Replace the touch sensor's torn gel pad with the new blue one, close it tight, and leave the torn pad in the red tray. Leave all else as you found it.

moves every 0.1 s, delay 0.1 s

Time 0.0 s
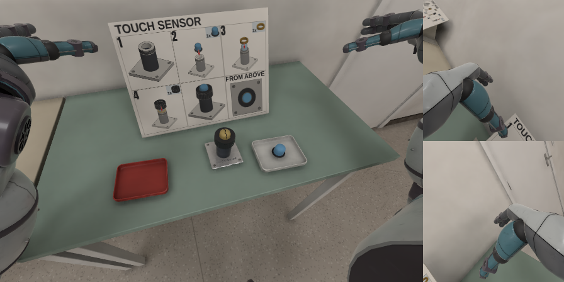C553 R598555376434541563567493574119t521487652i530630654m506630655e622631258 L422542344529520594595505470119t521513652i530370654m506370654e385619226

hold
B496500500
B485500500
B470500500
B457500500
B446500500
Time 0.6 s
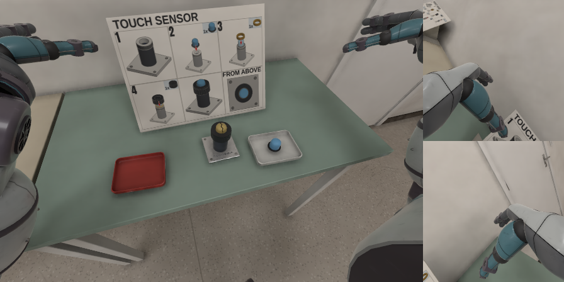C553 R598555376434542563566493574119t521487652i530630654m506630655e622631259 L422542344529520594595505469119t521513652i530370654m506370654e384619227

B441500500
B439500500
B443500500
B450500500
B460500500
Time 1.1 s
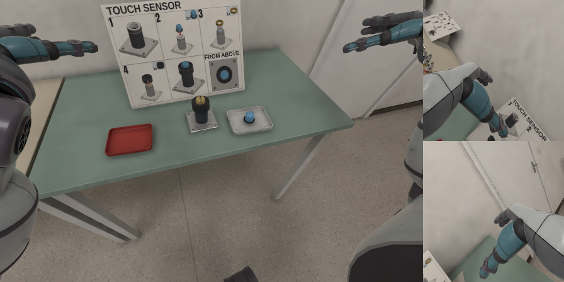C553 R598555376434541563567492574119t521487652i530630654m506630655e621631261 L422542344529520594595505470119t521513652i530370654m506370654e383620229

B473500500
hold
hold
hold
hold
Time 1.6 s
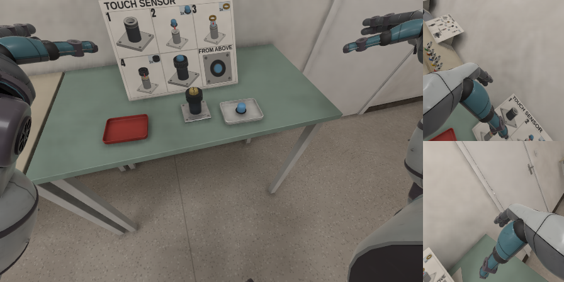C553 R598555376434541563567493574119t521487652i530630654m506630655e622631258 L422542344529520594595505470119t521514652i530370654m506370654e385619225

hold
hold
hold
hold
hold
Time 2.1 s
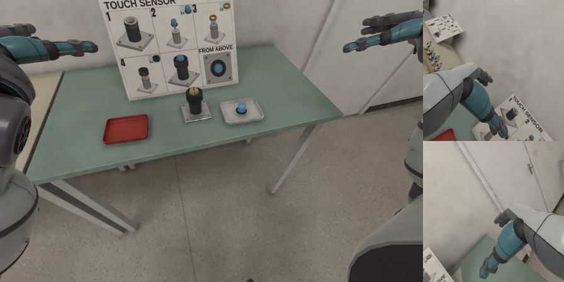C553 R598555376434541563567493574119t521487652i530630654m506630655e622631258 L422542344529520594595505470119t521514652i530370654m506370654e385619225

hold
hold
Li499500500m500506500
Li496500500m500535495
Li494500499m501565470
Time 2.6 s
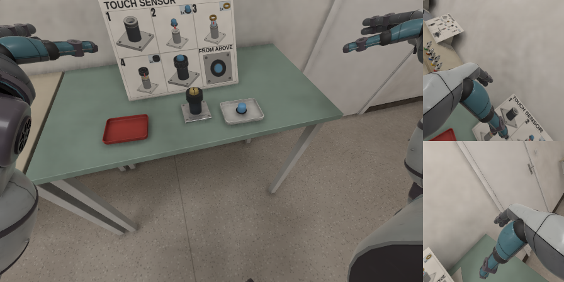C553 R598555376434541563567493574119t521487652i530630654m506630655e622631258 L422542344529520594595505470119t521514652i529370654m506374654e385619226

Li493500499m502562449
Lm503536448
Lm502512469
Lm501503488
Lm500501496
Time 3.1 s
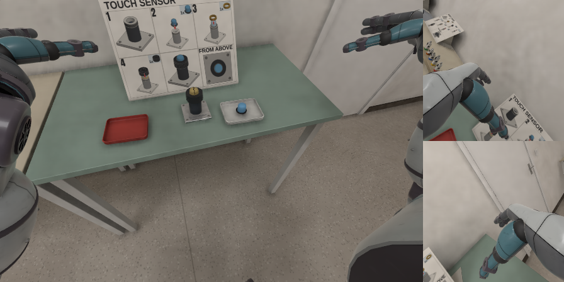C553 R598555376434541563567493574119t521487652i530630654m506630655e622631258 L422542344529520594595505470085t521514652i522370653m509445595e385619226

hold
R499500500t500501500i500499500m500499500 Lt500499500i500508502
R493501499498500499500t500504501i500496501m500496500 L501506502498502501500t500496501i500512502
R484501498496501497500t500507501i500493501m500492500 L501514505495504503500t500493501i500513501
R473502497493502496500t500509501i500491501m500490500 L501523508491506506500t500491501i500511500
R463503497491502494500t500510500i500490500m500489500 L502530510488509507500t500489500i500510500e481486489
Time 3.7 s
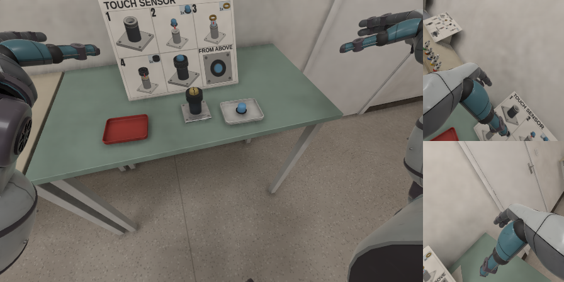C553 R595555376435544562567494574115t521491653i530625655m506626654e623630259 L422545345531523592594506467075t522510653i522383655m508446593e383619224

R453504496488502493500t500505500i500496500m500495500 L504535512486512508500t500489500i500510500e478483488
R445504495486503492500t500504500i500497500m500495500 L503538514485514508500t500489500i500511500e479482489
R441505495484503491500t500502500m500499500 L504540515485515507500t500490500i500511500e481483491
R442505495484503490500t500509501i500495500m500497500 L503540515486515506500t500489500i500506500e483483494
R451504496486503491500t500502500i500499500 L502532511489513505500t500489500i500505500e487486496
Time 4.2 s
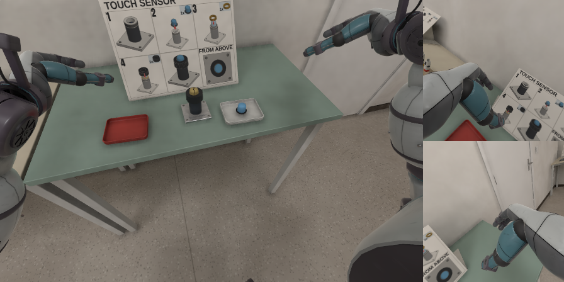C553 R570559373445564553570501571095t522500653i530616655m506615654e634614278 L425564351543549575584508446050t522493653i522399654m508446593e374612220

R461503495489502493500t500502500m500499500 L501521507493509503500t500489500i500504500e491490498
R466503495491501494500t500498500i500500499m500499500e507449542 L502515505495507502500t500496500i500507500m500500499
R470503496492501495500t500499500i500499500e507445537 L502512504496506501500t500501500i500501500m500500499
R479501498494501496500e505456527 L500507502t500499500i499500500m500500501
R486501499496500498500e501471517 L500504501498501500500t500497500i500502500m500500501
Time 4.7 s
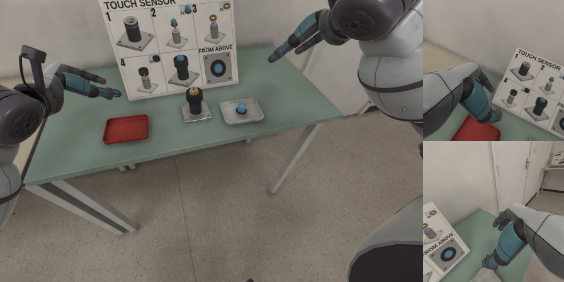C553 R549562370458580543575504566090t522503654i530613654m506614654e640585304 L426577355551561560574504433035t522482653i522407654m508446592e370607219

R488500499496500499500e501476514 L500501501499501501500t501486498i502514498m500500498
R488501499496500499500e501473514 L501501501t500499500i500499500m500499500
R488501500497500499500e502470512 L500502500500501500500t499501500i499495500m500500501
R487501499497500498500e501470513 L500502500499501500500m500500501
R488500499497500498500e501470512 L500501501
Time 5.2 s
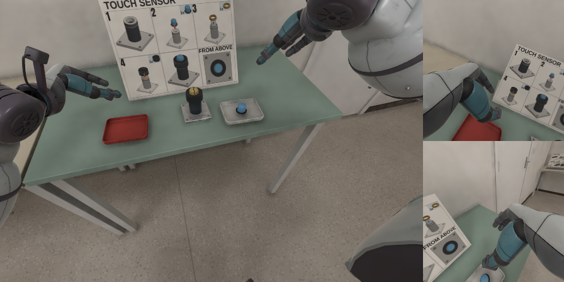C553 R542562370462584538576505565090t522503654i530613655m506613654e641569312 L426579355552563558572503431030t522477653i522408654m508445593e369606219

R489501499497501499500e499472511 L500502501
R489502499497501499500e498473511 L500502501499501500500
R489501499497501498500e497473512 L500501500
R489501499497500498500e495475511
R489501499497500499500e494476510 L500501500
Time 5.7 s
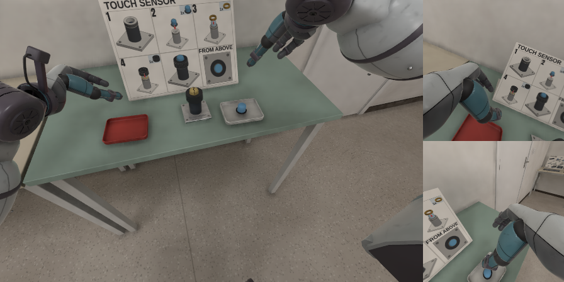C553 R536563369466587535577505563090t522503654i530613655m506613654e639554319 L426579356553564556571503430032t521478653i521405654m508446593e369606219

R490501499497501499500e494476510
R489501499497501499500e491478511
R489501499497501498500e491477511
R489501499497501498500e489478511
R489500499497501498500e489480511
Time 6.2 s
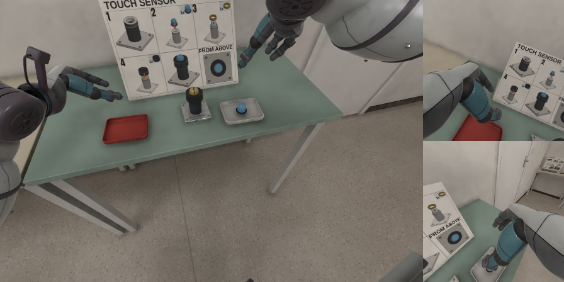C553 R530564368469590531579506562090t522503654i530613655m506613654e635542325 L426580356553564556571503430032t521478653i521405654m508446593e369606219

R489501499497500499500e488481509
R488502499497500499500e488482509
R489501499497501498500e488484510
R485502499496501497500e483479513
R478502498495502496500e474471518
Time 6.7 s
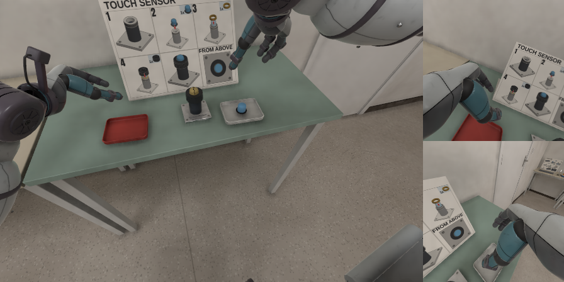C553 R525565368473592527580506560090t522503654i530613655m506613654e629533330 L426580356553564556571503430032t521478653i521405654m508446593e369606219

R473502498494502495500e466466521
R471502498494503494500e462467520 Le499499499
R468504497493503494500e456466520
R458505496491504492500e441462523
R448507496489505490500e425459523
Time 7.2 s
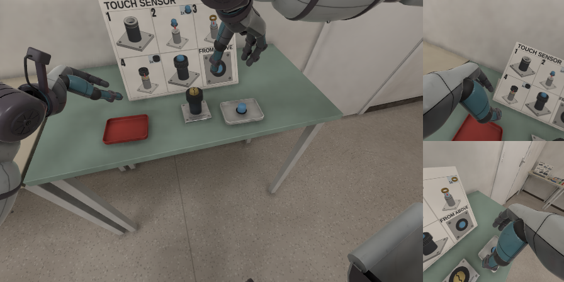C553 R511567366482597518583505556090t522503654i530613655m506613654e611516340 L426580356553564556571503430032t521478653i521405654m508446593e369605219

R443513496487505488500e418467521
R449522496488504489500e423475514
R467532497493503494500e445477505
R486539498e471486501
R498535499e490501502
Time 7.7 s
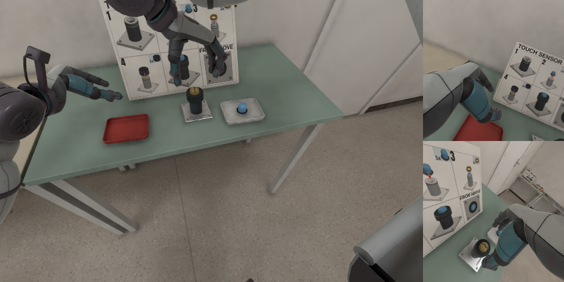C553 R488577363501600500588499548090t522503654i530613655m506613654e574499349 L427580356553564556571502430032t521478653i521405654m508446593e369605219

R501527500e496509503
R500518501
R500510501
R500504499
hold
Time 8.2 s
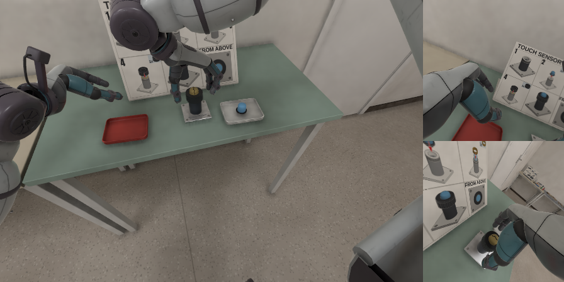C553 R487589363500600500588500548090t522503654i530613655m506613654e570501350 L426580356553564556571502430032t521478653i521405654m508446593e369605219

R500500500
L500500500
hold
hold
R500500500t500499500i500501500
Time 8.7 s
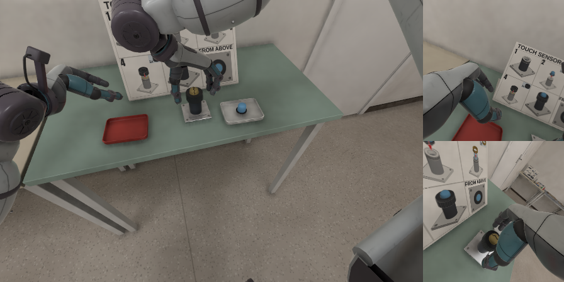C553 R486590363500600500588500548090t522503654i530613655m506613654e570502350 L426579356553564556571502430032t521478653i521405654m508446593e369605219

R500503502500498500500t500502500i500498500m500496500
R499506504500497500500t500506500i500494500m500493500
R500505504500499500500t500509500i500491500m500490500
R500502502500502500500t500510500i500490500m500489500
Rt500510500i500490500m500489500
Rt500509500i500489500m500489500
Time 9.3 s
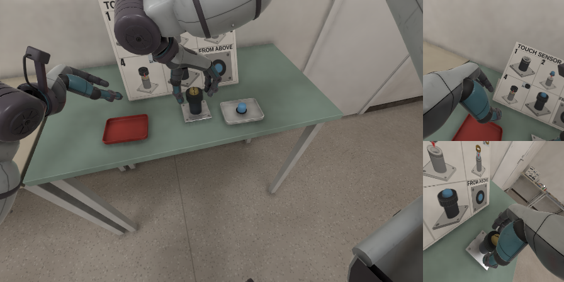C553 R486592365500600500587500549072t522511654i530604655m506603655e570503351 L426579356553564556571502430032t521478653i521405654m508446593e369605219

Rt500509500i500489500m500489500
Rt500509500i500489500m500489500
Rt500509500i500494500m500495500
Rt500499500m500499500
Rt500505499i500495499m500498499
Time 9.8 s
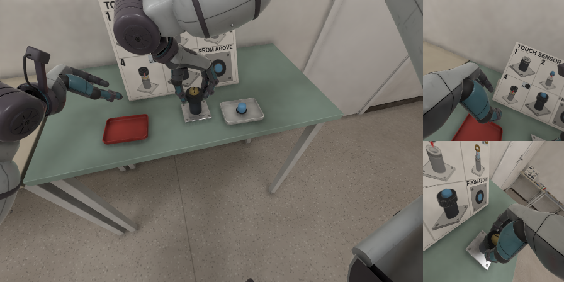C553 R486591364500600500588500548048t522521654i530590655m506589655e570503351 L426579356553564556571503430032t521478653i521405654m508446593e369605219

Rt501512498i500491498m500496499
Rt501518497i500488497m500494498
hold
R500500500500499500500t501523496i499485497m500491498
R500499500500489500500t502526495i499483496m500490498
R500499500500477500500t502526494e515496497
R499499500500465500500i500482496m501491497e523492494
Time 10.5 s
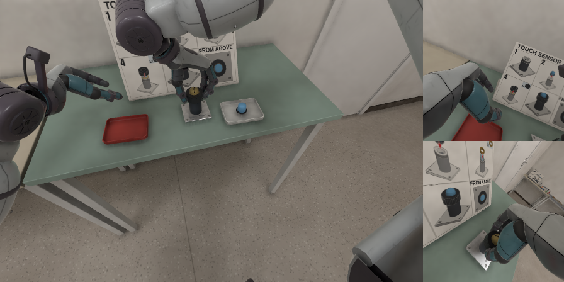C553 R486592365500600500582500558044t522522654i530588655m505586655e571503351 L426580356553564556571502430032t521478653i521405654m508446593e369605219

R499499499501455500500i500483496
R499499499501448501500e550500489
R499499499500445501500e558502485
R499499498500445501500
R499498498500446501500e562514480
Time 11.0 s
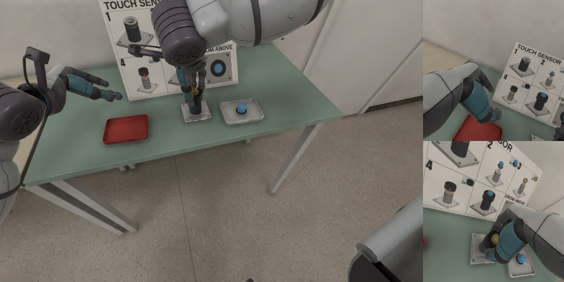C553 R485592364502600500508500600044t522523653i530588655m505587655e590501346 L426579356553564556571502430032t521478653i521405654m508446593e369605219

R500498498500449502500
R500498498500453502500e547513480
R500498498499458502500
R500499498499464501500e526504487
R501499499499468501500
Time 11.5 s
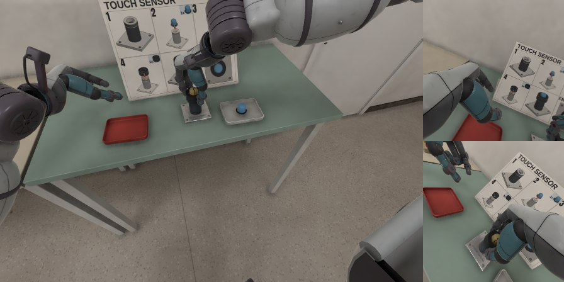C553 R485592364502600501430501571044t522523653i530588655m505587655e614507336 L426580356553564556571502430032t521478653i521405654m508446593e369605219

R501499499499470501500
R501499499499471501500e511515497
R501499499499471500500e508525501
R501499500499471500500e503529504
R501499500499471500500e500531506
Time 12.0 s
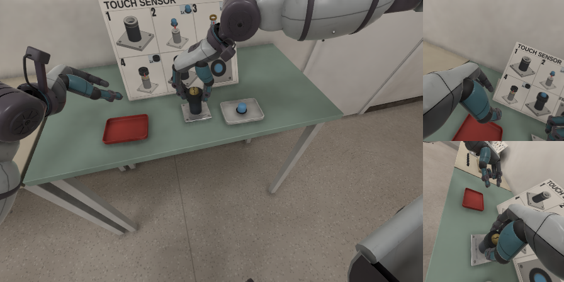C553 R485592363501600501403501523044t522523653i531588655m505587655e620513334 L426580356553564556571502430032t521478653i521405654m508446593e369605219

R501499499499468500500e494531508
R502499500498465500500t500525495m501490497
R502499500498463499500
R502499500499459499500e471509517
R502499500500453499500
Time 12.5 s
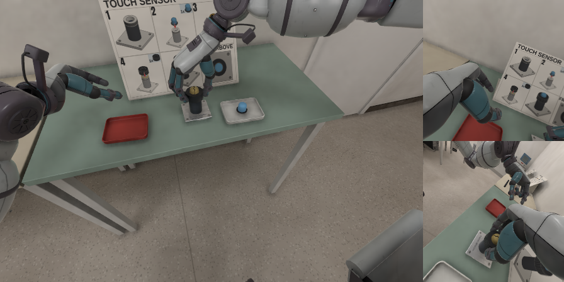C553 R486591363500600501408500461044t522523653i531588655m505587655e616526339 L427579355553564556571503430032t521478653i521405654m508446593e369605219

R502500500500448498500e454503522
R502500500499445498500
R502500500499444497500e444500521
R502500501500444497500e443491518
R501500501501443497500e446488514
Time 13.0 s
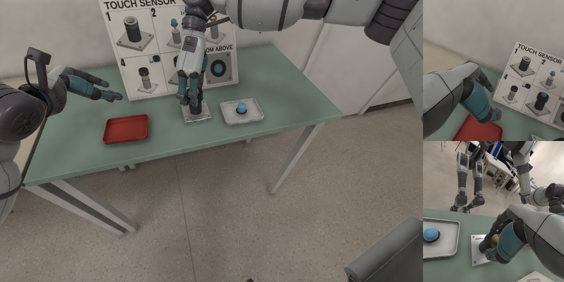C553 R486591363498600500481500402044t520523653i531588655m505587655e594529349 L426580356553564556571502430032t521478653i521405654m508446593e369605219

R501499501501443498500e453490510
R501499501501446498500e457476506
R500499501502450497500e461455501
R500499500502458498500t503524495e469457498
R501499500501468498500e482476498
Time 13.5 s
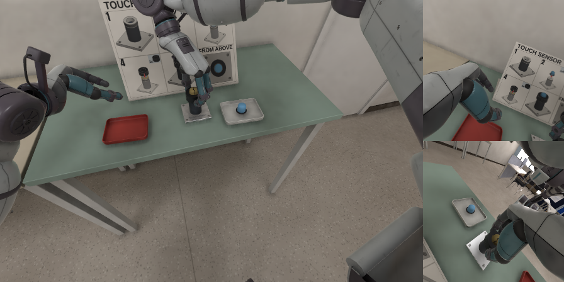C553 R487591364499600500570500429044t521522653i531587655m505587655e571518354 L426580356553564556571502430032t521478653i521405654m508446593e369605219

R501499500501480499500
hold
hold
hold
hold
R500500500500502500500t500513498i499492498m501496498
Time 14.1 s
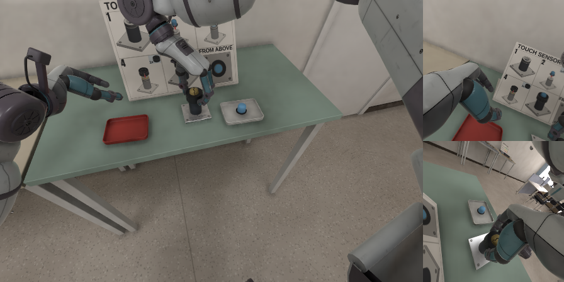C553 R487592364500600500585500448044t522522653i531587655m506586654e566512353 L426580356553564556571502430032t521478653i521405654m508446593e369606219

R500500500500503500500t500499500i500499500m500499500
R501500500500503500500i500501500m500501500
R500501500500503500500
R500501500500504500500t501500500i500501500m500501500
R500500500500507500500i500501500m500501500
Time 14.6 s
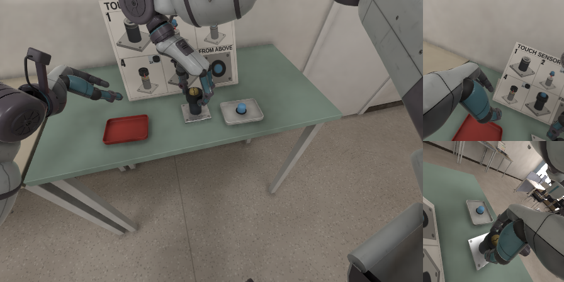C553 R487592364500600500583500444048t522519653i531588655m505587655e566512353 L426580356553564556571503430032t521478653i521405654m508446593e369606219

R500500500500515500500t501496500i500505500m500506500e504499499
R500500500500524500500t500494500i499512500m500511500
R500500499500535500500t500492500i499513500m500512500e515504499
R500499499500544501500t499497500i499507500e526504497
R501500499500551501500t500501500e534504495
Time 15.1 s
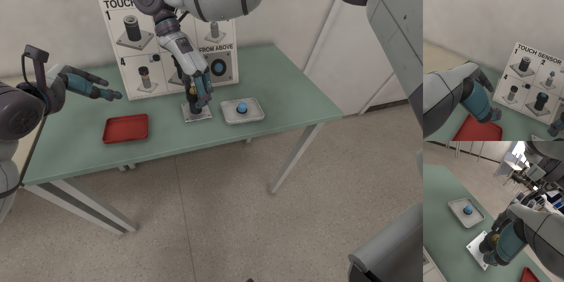C553 R487591363501600501552500415067t522512654i530601655m505599655e570513353 L426579355553564556571503430032t521478653i521405654m508446593e369605219

R501501499499555501500t500503500e541505493
R500500500499556502500e547504490
R500499499499556502500e552502486
R499499499499556502500
R499499499500555502500e554497479
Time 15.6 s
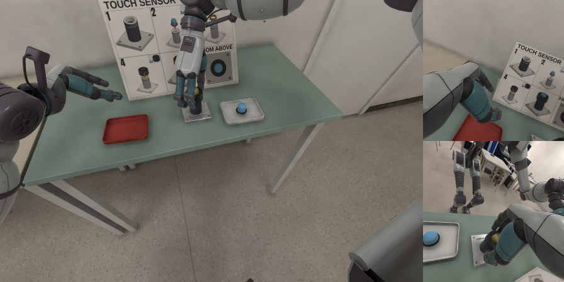C553 R486591363502600501456502410066t522515653i530601655m505601655e591514348 L426579355553564556571502430032t521478653i521405654m508446593e369605219

R499499500500552503500
R499498500500549503500e541488478
R499499500500543503500
R499498499500535502500e522484484
R499500499500530502500
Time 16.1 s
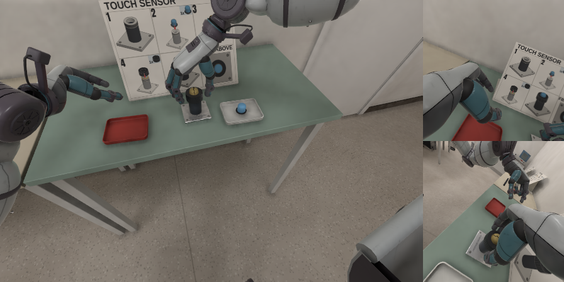C553 R486592363501600500403501476066t522515654i530601655m505601655e612509339 L426580356553564556571503430032t521478653i521405654m508446593e369605219

R499500500501529501500e508475488
R499499500501528501500e505477490
R499499499501526501500e506489493
R500500499501525500500e506502497
R500500501501525500500e506511500
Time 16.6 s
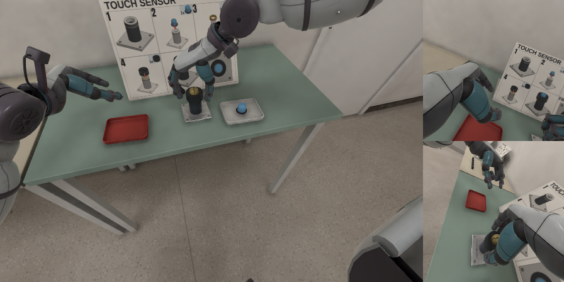C553 R486591363501600499404501527066t522515654i530601655m505601655e616500334 L426579356553564556571502430032t521478653i521405654m508446593e369605219

R500500501501527500500e505519503
R500500501500530500500e503526506
R500500501501533500500e498528509
R500500502501537500500e489529513
R500500502501542500500e480523517
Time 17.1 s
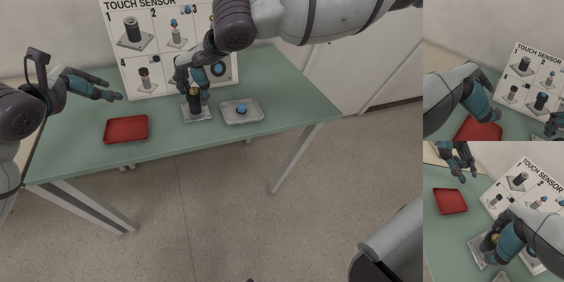C553 R485592364500600499432501573066t522515654i530601655m505601655e617510336 L426580356553564556571503430032t521478653i521405654m508446593e369605219

R500500501501546500500
R499500501501551499500e451497524
R499500501501554498500e440491525
R500500500500554498500e436484521 Le501501499
R501501500500553498500e440488517
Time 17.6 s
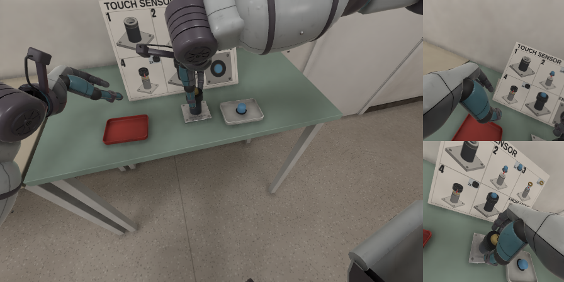C553 R486592365498600499516501599066t522515654i530601655m505601655e599515346 L426580356553564556571503430032t521478653i521405654m508446593e369606219

R501501500500551497500e442485512
R500500500500547497500e448479507
R500499500500538497500e460475502
R500498500500528498500
R501499499500516498500e485495501
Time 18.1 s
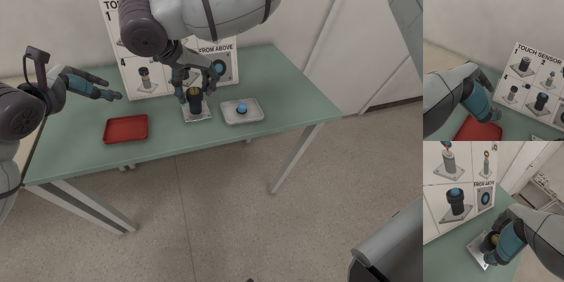C553 R486591365499600501583500556066t522515654i530601655m505601655e574505351 L426580356553564556571502430032t521478653i521405654m508446593e369606219

R501501499499506499500
R500500500
hold
hold
R500500500500498500500t500503500i500497500m500497500
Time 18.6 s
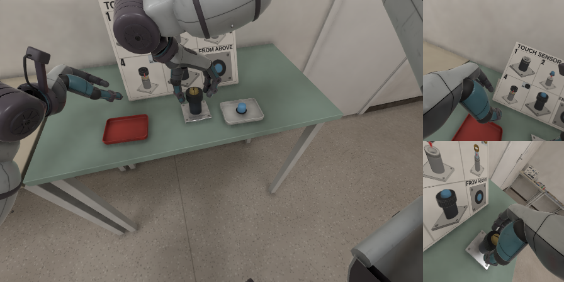C553 R486591364500600500588500548066t522515654i530601655m505601655e570504351 L426580356553564556571503430032t521478653i521405654m508446593e369606219

R500500501500497500500t500506500i500494500m500493500
R500500500500497500500t499509500i500491500m500490500
R500500500500497500500t499511500i500490500m500489500
R500500500500496500500t500506500i500494500m500495500
R500500500500493500500t500497500i500494500m500495500
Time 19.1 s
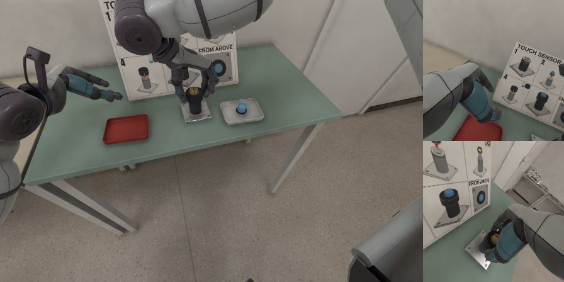C553 R486591364500600500585500552048t522522654i530591655m505590655e571504351 L426580356553564556571502430032t521478653i521405654m508446593e369606219

R500500500500486500500t500503499i500496499m500499499
R500500500500477500500t500511498i500493498m501497499e515494496
R499500500500465500500t501519496i500490497m501496498
R499499500501455500500t501519497i500489498m500495499e539496491
R499499499501449501500t501519497i500488498m500494499e550500488
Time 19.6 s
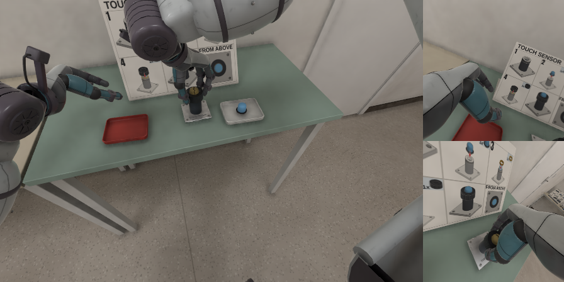C553 R486591364501600499556500583045t522523653i530589654m506589654e578502350 L426579356553564556571502430032t521478653i521405654m508446593e369606219

R499499499500446501500e559503484
R500499499500445501500m501493498
R500499499500446501500e561516479
R500499499500451502500e552514479
R500498499500456502500
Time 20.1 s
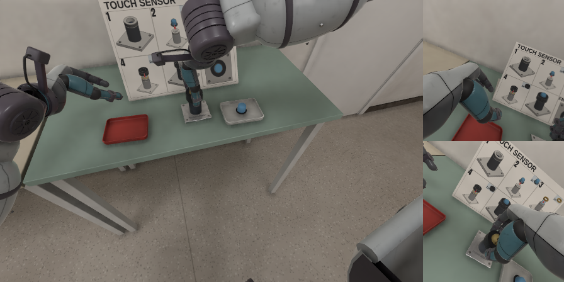C553 R485592364502600500463501593045t522523653i530588655m506588655e604506341 L426580356553564556571503430032t521478653i521405654m508446593e369606219

R500499499499460502500e533509484
R500499499499464502500
R501499499499468501500
R501499499499471501500
R500499499499472501500e508511498
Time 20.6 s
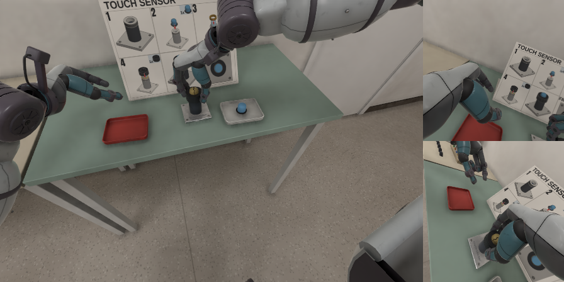C553 R485591363501600501413501549045t521523653i530589655m506588655e619509334 L426580356553564556571502430032t521478653i521405654m508446593e369606219

R500499499499471501500e504523502
R501499500499470500500e502531505
R501499500500470500500e499531507
R501499500500468500500e493529508
R502499500500464500500
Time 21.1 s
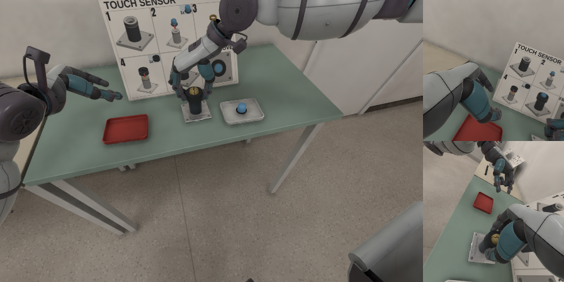C553 R486591363500600501400500497045t522523653i530589655m506589655e620521336 L426579355553564556571502430032t521478653i521405654m508446593e369605219

R502499500499462499500
R501500499500457499500
R501500500500451499500e460506521
R502500500500447498500
R502500500500445498500t503518497e447501522
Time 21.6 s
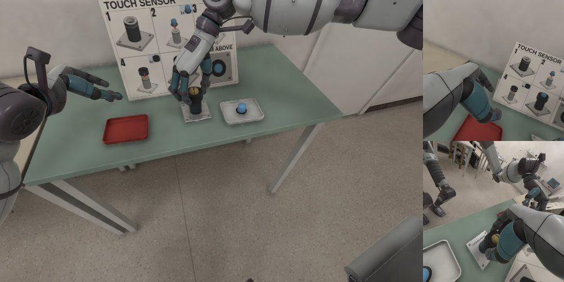C553 R486591363499600500432499426045t521524653i530589655m506589655e608529343 L426580356553564556571503430032t521478653i521405654m508446593e369606219

R502500500500444498500e446497519
R502500500501444498500e446489516
R501500500501445497500e448489513
R501500500502445497500e455487509
R501500501502447498500e459471505
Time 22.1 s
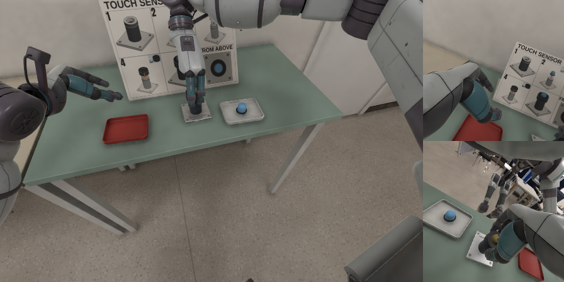C553 R487591363498600499527499404045t522522653i530587655m506588654e582528353 L426580356553564556571502430032t521478653i521405654m508446593e369606219

R501499501502452498500e465452500
R501499501502461498500e473460498
R501499501502471498500e484473497
R501499501502483499500e490484498
R501500500502493499500
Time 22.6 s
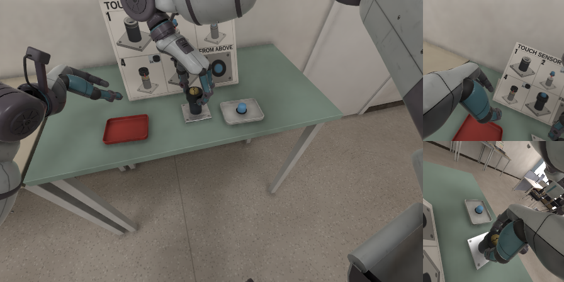C553 R487591364499600499584500445045t523522654i530588655m506587654e567512353 L426580356553564556571502430032t521478653i521405654m508446593e369606219

hold
hold
R501500501500502499500t500517497i499490498m500496499
R501501500500503500500t500508499i499496499m500498499
R501501500501503500500t501500500i500501500m501500500
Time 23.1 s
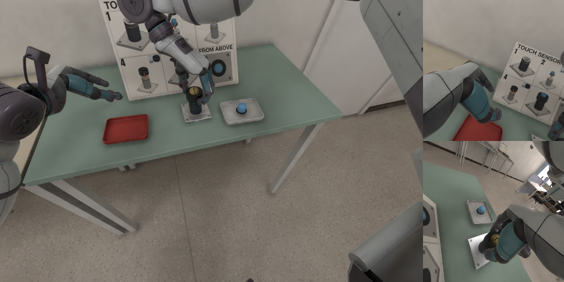C553 R487591364500600499585499447045t523522654i530588655m506587654e566510353 L426579356553564556571502430032t521478653i521405654m508446593e369606219

R501500500501503500500t501499500m500501500
R501501500500504500500i500501500
R501501501500506500500t501500500i500501500m500501500
R501500500500514500500t501499500i500502500m500502500e502500500
R500500499500524500500t500496500i500506500m500507500
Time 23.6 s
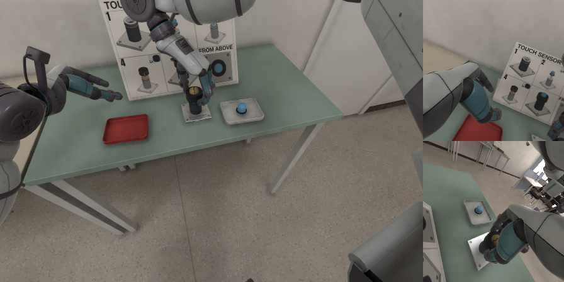C553 R487591364500600500579500439049t523519654i530589655m506589654e567511353 L426580356553564556571502430032t521478653i521405654m508446593e369606219

R500500499500535500500t499493499i500510500m500510500e515503499 Le499499499
R500501499499545501500t499493499i500509500m500510500e523505498
R500500500499551501500t499498500e535504495
R500500500500554501500t499502500m500502500e541504493
R500499499500556501500e549502489
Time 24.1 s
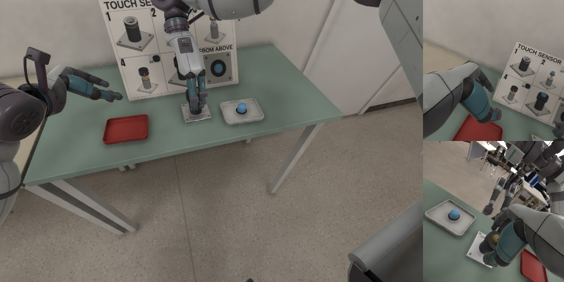C553 R487591363501600501517500401067t522513653i530600655m506601654e576513352 L426580356553564556571502430032t521478653i521405654m508446593e369606219

R499499499499556502500e553503486
R499499500499556503500e556501482
R499499500500556503500i499500500e554497479
R499498500500552502500
R499498499500548502500e539489479
